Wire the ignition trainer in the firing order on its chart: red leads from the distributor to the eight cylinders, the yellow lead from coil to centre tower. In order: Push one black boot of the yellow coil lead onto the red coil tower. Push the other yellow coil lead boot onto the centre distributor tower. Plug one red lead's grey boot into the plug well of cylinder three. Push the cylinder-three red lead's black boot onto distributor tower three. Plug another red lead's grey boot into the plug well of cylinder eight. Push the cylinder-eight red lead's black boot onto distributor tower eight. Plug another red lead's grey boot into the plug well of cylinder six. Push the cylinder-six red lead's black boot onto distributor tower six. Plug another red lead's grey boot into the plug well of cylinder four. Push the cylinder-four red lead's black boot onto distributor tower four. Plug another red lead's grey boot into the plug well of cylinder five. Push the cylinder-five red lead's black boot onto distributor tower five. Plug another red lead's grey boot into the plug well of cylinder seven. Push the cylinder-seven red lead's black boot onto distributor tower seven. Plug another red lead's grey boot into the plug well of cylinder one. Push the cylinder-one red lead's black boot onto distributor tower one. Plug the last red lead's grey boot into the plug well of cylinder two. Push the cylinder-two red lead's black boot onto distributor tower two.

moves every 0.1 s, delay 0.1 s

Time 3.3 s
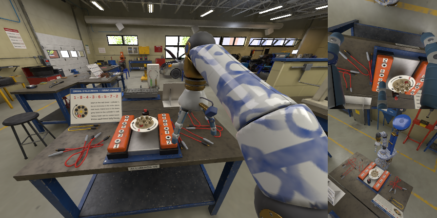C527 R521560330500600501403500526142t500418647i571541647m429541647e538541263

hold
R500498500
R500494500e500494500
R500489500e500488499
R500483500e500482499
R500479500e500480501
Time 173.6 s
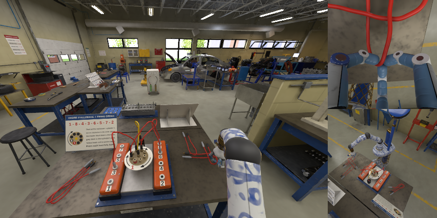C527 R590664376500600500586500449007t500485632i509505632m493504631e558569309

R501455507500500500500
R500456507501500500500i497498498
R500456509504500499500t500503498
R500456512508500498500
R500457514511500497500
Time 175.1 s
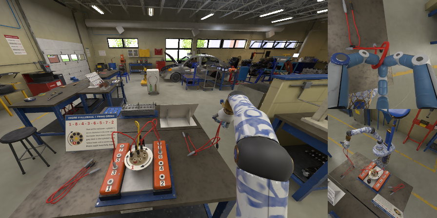C527 R591597398516585551587512452005t500485632i508506632m494504631e551552291

hold
hold
R500500500501500500500
hold
Ri498497498
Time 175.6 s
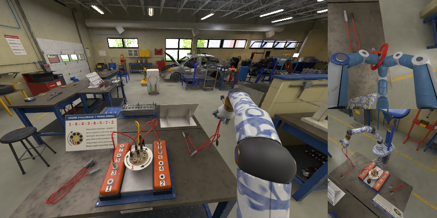C527 R591594399518583553587512452005t500485633i507506631m494504631e551552290

hold
hold
hold
hold
hold
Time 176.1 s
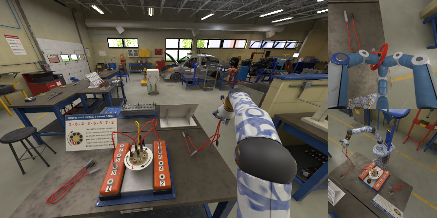C527 R591594399518583554587512453005t500485633i507506631m494504631e551551290

hold
R492491509503502503500
R484483518507504505500
R480480523508505506500
R479480522509505507500i498497498
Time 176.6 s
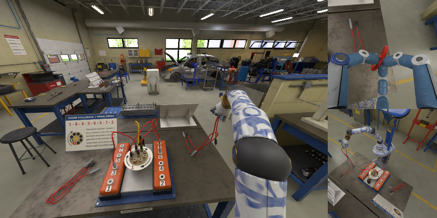C527 R586589405515580559584521450005t500485633i507506631m494504631e550553293

R480480522509505507500
R480479522509505506500
R480480522508505506500
R480480522509505506500m503498498
R480479522509505506500
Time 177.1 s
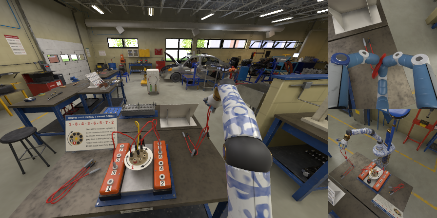C527 R575578417512572569575538446005t500485633i508505631m494504631e547557299

R481481521508505506500
R488488513505503504500
hold
R500498500
hold
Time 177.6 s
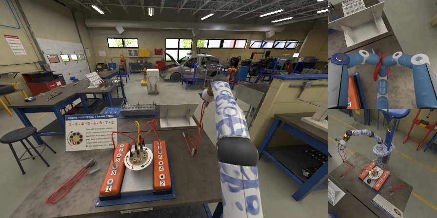C527 R570573423512567573570546446004t500485633i507505631m495504631e546560303

Rt500504498
hold
hold
hold
hold
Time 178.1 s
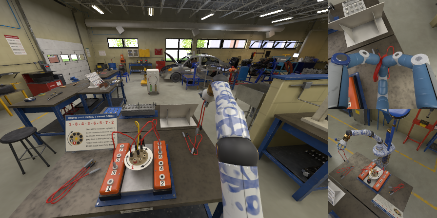C527 R570573423512567573570546446004t500486633i507505631m495504631e546560303

hold
hold
hold
hold
hold
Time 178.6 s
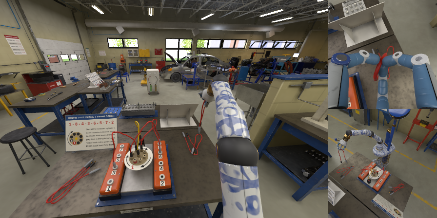C527 R570573423512567573570546446004t500486633i507505631m495504631e546560303

hold
hold
hold
hold
hold
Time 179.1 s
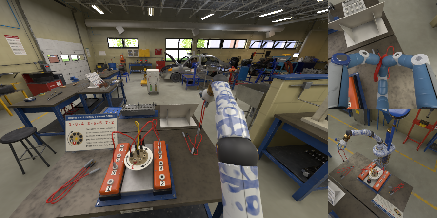C527 R570573423512567573570546446004t500486633i507505631m495504631e546560303

hold
hold
hold
hold
hold
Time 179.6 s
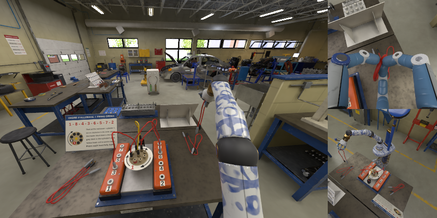C527 R570573423512567573570546446004t500486633i507505631m495504631e546560303

hold
hold
hold
hold
hold
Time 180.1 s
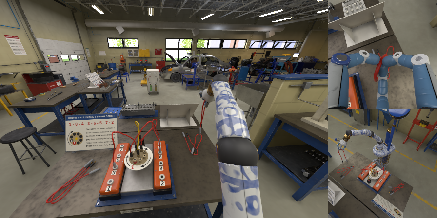C527 R570573423512567573570546446004t500486633i507505631m495504631e546560303

hold
hold
hold
hold
hold
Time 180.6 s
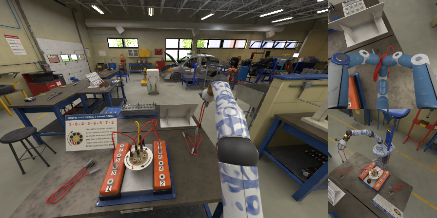C527 R570573423512567573570546446004t500486633i507505631m495504631e546560303

hold
hold
hold
hold
hold
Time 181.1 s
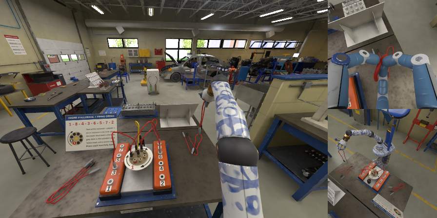C527 R570573423512567573570546446004t500486633i507505631m495504631e546560303

hold
hold
hold
hold
hold
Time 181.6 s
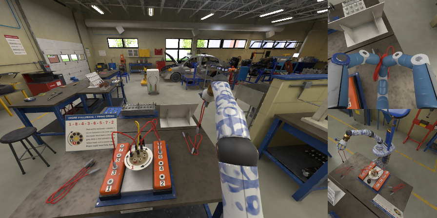C527 R570573423512567573570546446004t500486633i507505631m495504631e546560303

hold
hold
hold
hold
hold
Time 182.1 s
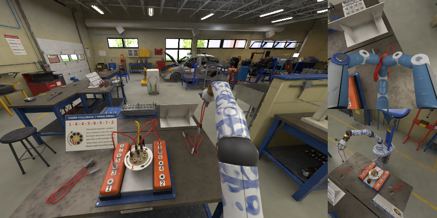C527 R570573423512567573570546446004t500486633i507505631m495504631e546560303

hold
hold
hold
hold
hold
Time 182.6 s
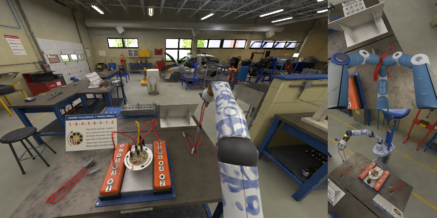C527 R570573423512567573570546446004t500486633i507505631m495504631e546560303

hold
hold
hold
hold
hold
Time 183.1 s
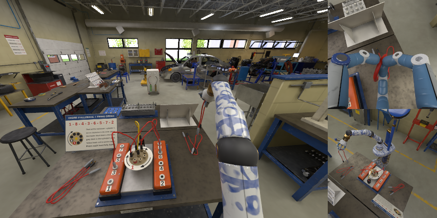C527 R570573423512567573570546446004t500486633i507505631m495504631e546560303

hold
hold
hold
hold
hold
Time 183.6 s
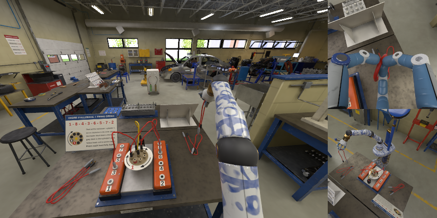C527 R570573423512567573570546446004t500486633i507505631m495504631e546560303

hold
hold
hold
hold
hold
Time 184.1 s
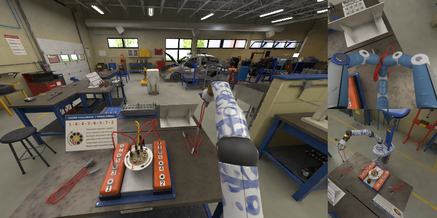C527 R570573423512567573570546446004t500486633i507505631m495504631e546560303

hold
hold
hold
hold
hold
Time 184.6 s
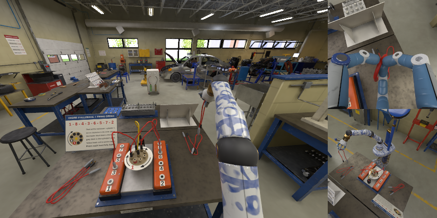C527 R570573423512567573570546446004t500486633i507505631m495504631e546560303

hold
hold
hold
hold
hold
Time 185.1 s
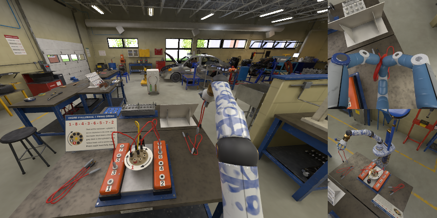C527 R570573423512567573570546446004t500486633i507505631m495504631e546560303

hold
hold
hold
hold
hold
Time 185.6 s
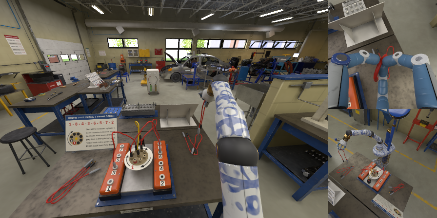C527 R570573423512567573570546446004t500486633i507505631m495504631e546560303

hold
hold
hold
hold
hold
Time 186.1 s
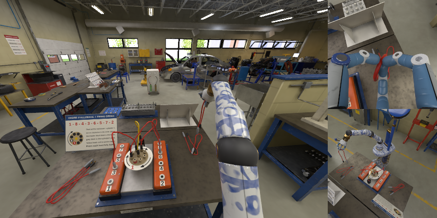C527 R570573423512567573570546446004t500486633i507505631m495504631e546560303

hold
hold
R495508482497492497500
R490516464493485493500
R487518453491482491500
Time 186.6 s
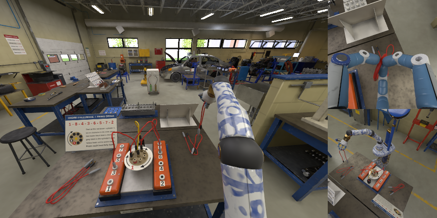C527 R567576416508570571578540452004t500486633i507505631m495504631e545554295

R487520454490482491500
R488522456490481491500
R488520455490481491500
R487519455490482491500
R487520457489482491500
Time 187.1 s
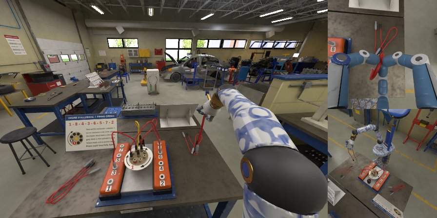C527 R560587392499580561595519477004t500486633i507505631m495504631e545544275

R487521457489482491500
R487520456489482491500
R487520456489482491500
R487520456489481491500
R487521457490482491500
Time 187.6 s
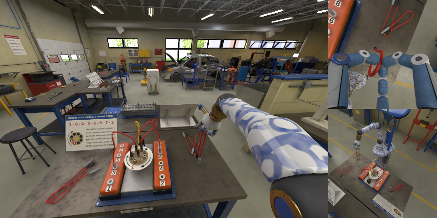C527 R553599369496589545600501508004t500486633i507504631m495504631e544540260

R487522458490483492500
R489525462491487494500
R492530469493492496500
R497535478494497498500
R503538487494499499500
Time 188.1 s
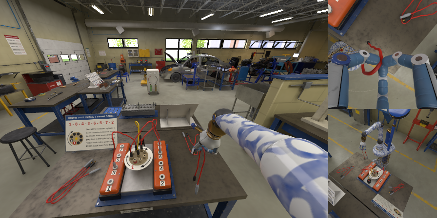C527 R548612351497594533596493527004t500486633i507504631m495504631e543539251

R514540502493500499500
R524539515492500499500
R532536524492500500500m503497499
R536531527493500500500
R538529528494500499500
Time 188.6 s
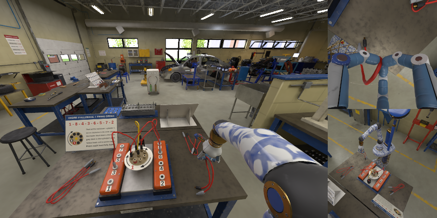C527 R561633357498598519596497529004t500486633i507504631m495504631e545543271

R538530529494500499500t500504498
R536533528495500499500
R534535525495500499500i497498499
R533538524495501499500
R531540524495501499500
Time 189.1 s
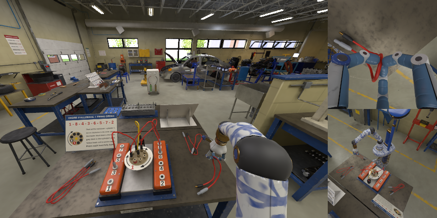C527 R579651371499600508596499529003t500486633i507504631m495504631e553556297

R530541523496500499500i497498498
R528540521497500499500
R525538519498500499500m503497498
R522537517498500499500
R517534514t500505497
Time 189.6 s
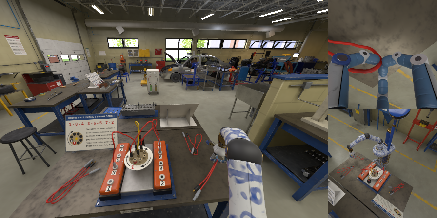C527 R592670380499600501596501529003t500486633i507504632m495504631e561572312

R514531511500500499500
R510529508
R507526505
R504516502m503496498
R501506501
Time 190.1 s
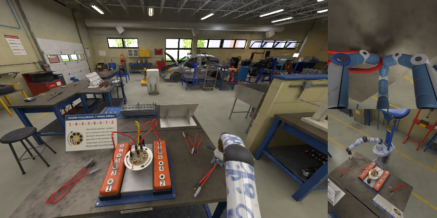C527 R598686385500600499596501529004t500486633i507505632m496506631e566587320

hold
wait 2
Rt500502498i500499499m498498499
Rt500496499i507503500m490503501
Rt500492500i511506501m485506501
Rt500492500i512506501m485506501
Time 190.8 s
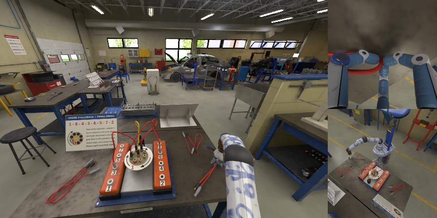C527 R598686385500600500596500529011t500484632i511507632m491506632e566587320

Rt500493501m491504501
Rt500495500i504502500
Rt500496501i501500500
R500499500
Rt500499501
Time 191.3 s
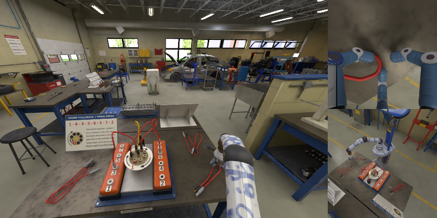C527 R598686385500600500596500529032t500475632i520512633m480511633e566587320

R500499500
R499497499t500501500
R498492498
R495480496t500501500
R492469494t500502500
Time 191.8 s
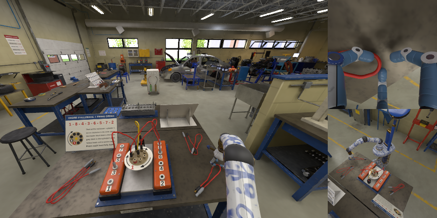C527 R598684384500600500596500529032t500475633i520511633m480512633e565584318

R487465491
R484467488
R479472484
R474476481
R471479480
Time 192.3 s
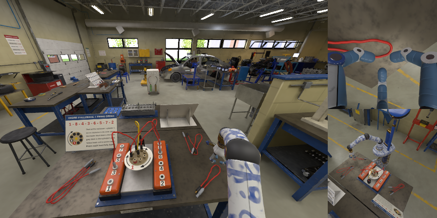C527 R589667378500600501596500529030t500477633i520511633m480511633e558569310

R473481480
R483487487
R494495495
hold
hold
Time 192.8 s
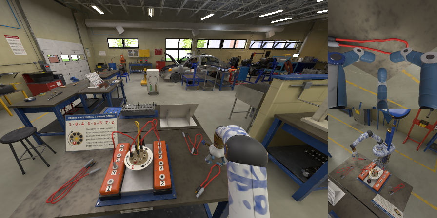C527 R580661371500600500596500529030t500477633i520511633m480511633e554562304

hold
Rt500493506i506504506m494504506
Rt500478513i521513514m479513514
Rt500458515i536521515m464521515
Rt500454509i542525508m457524508
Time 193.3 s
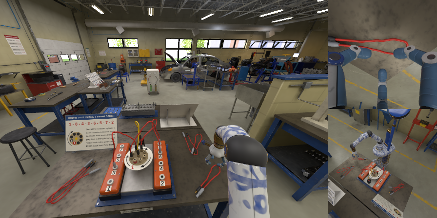C527 R580661371500600500596500529074t500456646i539523646m461523646e554562304

Rt500464501i529517501m471517501
Rt500480497i518510497m482510497
hold
Rt500497499i504502499
hold
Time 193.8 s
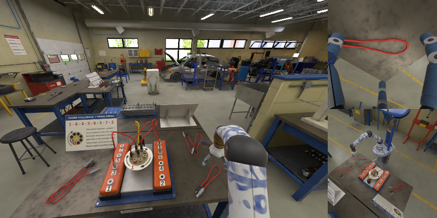C527 R580661371500600500596500529142t500418646i571541646m429541647e554562304

hold
R494483491503513501500t500510500i495497500m504498500
R487469482506526501500t500513500i490494500m509495500
R482471473506532501500t500512500i490494500m510494500
R479485469502534503500t500508500i490494500m509495500
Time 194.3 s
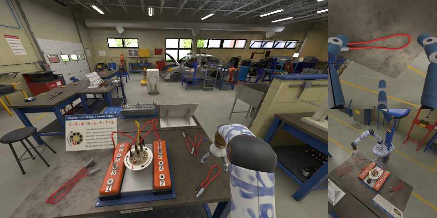C527 R576652365500600507600500499127t500430647i562536647m437536647e549554294

R477498467499535504500t500506500i490494500m509495500
R475507465497535503500i490494500m510495500
R474516464495535503500t500504500i490495500m509494500
R475525465493534503500t500506500i490495500m509494500
R479538470490531502500t500507500i490494500m510494500
